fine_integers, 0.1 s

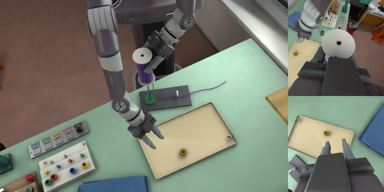R 627 -59 132, 44 45 -77, 72 -70 0, 39. L 376 -67 300, 35 -74 -57, -91 -43 0, 60. Base. Camera 972 -35 1089, -50 -5 -87, 9 99 -11
62725,-5851,13234,-25190,-10652,-9044,3937,37596,-6697,29998,20418,-12941,10590,6012,0,0,0

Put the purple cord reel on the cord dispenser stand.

62715,-5853,13240,-25194,-10655,-9043,3937,37608,-6675,29720,20410,-12938,10602,5530,10,6,2
